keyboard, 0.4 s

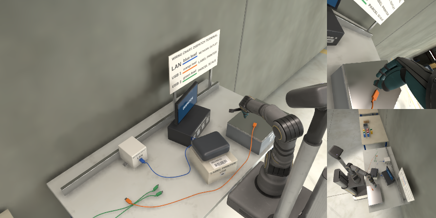R 396 1033 1166, 13 99 8, 27 -11 96, 8, tips 13 29 104, 18 49 105, 3 50 105. Base. Camera 1219, -3 64 77, 100 4 0

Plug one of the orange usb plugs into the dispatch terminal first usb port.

> a15 f9 s10 k7 q19 l9
